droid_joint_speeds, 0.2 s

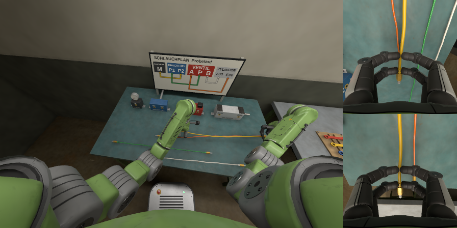R joints 50 17 39 51 129 136 84, 410 -594 98, 0 0 -100, 100 -8 0, 0, tips 19 -8 131, 18 8 131, -18 9 130, -18 -11 130. L joints -36 18 13 88 105 165 135, 449 -72 98, 0 0 -100, -100 9 0, 1, tips 18 10 131, 18 -7 131, -18 -10 130, -18 10 130. Torso joints 817. Base. Head 0 54. Camera 108 -3 774, 59 0 -81, 0 -100 0

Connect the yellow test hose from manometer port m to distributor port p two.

[0.00, 0.00, 0.00, 0.00, 0.00, 0.00, 0.00, 1.00, 0.000, 0.000, 0.000, 0.000, 0.000, 0.000, 0.000, 0.000, 0.000, 0.000, 0.000, 0.000, 0.00, 0.00, 0.00, 0.00, 0.00, 0.00, 0.00, 1.00, 0.000, 0.000, 0.000, 0.000, 0.000, 0.000, 0.000, 0.000, 0.000, 0.000, 0.000, 0.000, 0.000, 0.021, 0.005, 0.00, 0.00, 0.00]
